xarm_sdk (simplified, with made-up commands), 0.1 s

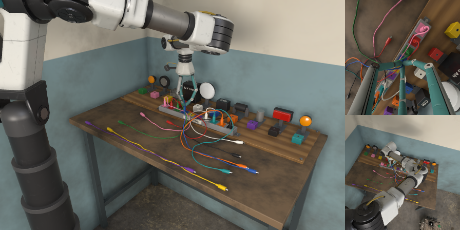R 550 -405 84, 0 0 -100, 88 -47 0, 1, tips 0 -6 200, 7 4 199, -6 3 199. Base. Camera -589 -516 608, 88 13 -46, 14 -99 -1
arm.set_servo_cartesian([550.3, -404.6, 83.6, -179.9, -0.1, 61.8])
arm.set_gripper_position(6)
arm.move_thumb(0.0, -6.3, 199.6)
arm.move_index(6.8, 4.2, 199.5)
arm.move_middle(-5.7, 3.4, 199.2)
base.move(0.0, 0.0, 0.0)

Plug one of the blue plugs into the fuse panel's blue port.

arm.set_servo_cartesian([548.7, -405.0, 81.1, -179.9, -0.1, 61.8])
arm.set_gripper_position(0)
arm.move_thumb(0.0, 1.6, 196.6)
arm.move_index(-2.2, -0.8, 196.5)
arm.move_middle(1.3, -0.6, 196.2)
base.move(0.0, 0.1, 0.0)
